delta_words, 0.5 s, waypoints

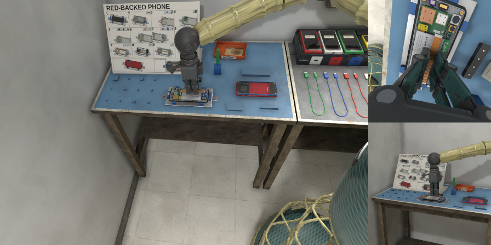R -33 715 692, 1 100 0, 14 0 99, 12. Base. Camera 1585, -8 81 59, 100 9 0

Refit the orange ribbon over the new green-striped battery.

R left 4 near 2 tipaway 0 close 2 B500500500
